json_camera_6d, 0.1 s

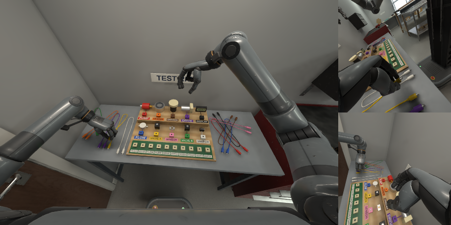R 76 -109 502, -23 81 54, -72 -52 46, 36, tips 17 21 123, 26 73 124, 6 73 125, -13 40 67. L -324 134 615, 4 76 65, -100 0 7, 7, tips 16 -34 123, 24 -58 125, 6 -56 124, -13 -42 57. Base. Head 0 49. Camera 641, 0 -66 -75
{"right": {"position": [0.076, -0.109, 0.502], "rotation": [-0.652, 0.281, -0.704, -0.721, -0.517, 0.461], "gripper": 0.036, "thumb": [0.017, 0.021, 0.123], "index": [0.026, 0.073, 0.124], "middle": [0.006, 0.073, 0.125], "ring": [-0.013, 0.040, 0.067]}, "left": {"position": [-0.324, 0.134, 0.615], "rotation": [-0.053, 0.647, -0.761, -0.998, -0.003, 0.066], "gripper": 0.007, "thumb": [0.016, -0.034, 0.123], "index": [0.024, -0.058, 0.125], "middle": [0.006, -0.056, 0.124], "ring": [-0.013, -0.042, 0.057]}, "base": [0.000, 0.000, 0.000], "head": [0.000, 0.848]}

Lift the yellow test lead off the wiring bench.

{"right": {"position": [0.076, -0.109, 0.502], "rotation": [-0.652, 0.281, -0.704, -0.721, -0.517, 0.461], "gripper": 0.036, "thumb": [0.017, 0.020, 0.123], "index": [0.026, 0.073, 0.124], "middle": [0.006, 0.073, 0.125], "ring": [-0.013, 0.040, 0.067]}, "left": {"position": [-0.325, 0.103, 0.593], "rotation": [0.052, 0.588, -0.807, -0.996, 0.094, 0.004], "gripper": 0.000, "thumb": [0.018, -0.049, 0.119], "index": [0.023, -0.049, 0.122], "middle": [0.006, -0.050, 0.122], "ring": [-0.013, -0.041, 0.057]}, "base": [0.000, 0.000, 0.000], "head": [0.000, 0.848]}
